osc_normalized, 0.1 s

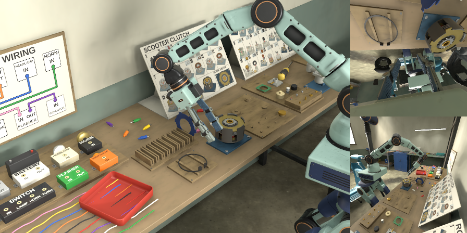R 428 157 945, -59 -13 -80, 19 -98 2, 58. Base. Camera -227 1211 1778, 52 -67 -53, -80 -60 -2

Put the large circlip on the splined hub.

[-0.005, 0.084, -0.011, -0.002, -0.011, -0.107, 0.16, 0.000, 0.000, 0.000]
